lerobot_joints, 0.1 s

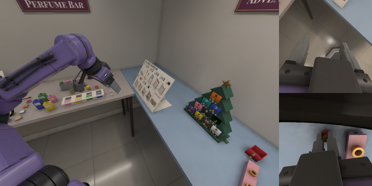R joints 109 73 45 49 -48 -71 20, 490 -724 886, 21 -12 -97, -50 -87 0, 12. L joints 155 77 63 120 -38 -110 64, 439 299 1199, 45 -12 -88, -25 -97 0, 72. Torso joints 740. Base. Camera 130 33 1468, 72 30 -62, 38 -93 0
{"right_j1.pos": 109.2, "right_j2.pos": 72.7, "right_j3.pos": 44.5, "right_j4.pos": 49.0, "right_j5.pos": -48.0, "right_j6.pos": -70.6, "right_j7.pos": 20.2, "right_grip.pos": 13, "left_j1.pos": 154.6, "left_j2.pos": 77.0, "left_j3.pos": 63.3, "left_j4.pos": 120.0, "left_j5.pos": -37.7, "left_j6.pos": -109.6, "left_j7.pos": 64.1, "left_grip.pos": 77, "t1.pos": 739.9, "forward.pos": 0.0, "left.pos": 0.0, "turn_left.pos": 0.0}

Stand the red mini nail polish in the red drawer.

{"right_j1.pos": 112.2, "right_j2.pos": 73.6, "right_j3.pos": 44.3, "right_j4.pos": 50.7, "right_j5.pos": -49.7, "right_j6.pos": -72.5, "right_j7.pos": 22.0, "right_grip.pos": 10, "left_j1.pos": 154.7, "left_j2.pos": 77.1, "left_j3.pos": 63.3, "left_j4.pos": 120.1, "left_j5.pos": -37.7, "left_j6.pos": -109.7, "left_j7.pos": 64.1, "left_grip.pos": 77, "t1.pos": 739.9, "forward.pos": 0.0, "left.pos": 0.0, "turn_left.pos": 0.0}
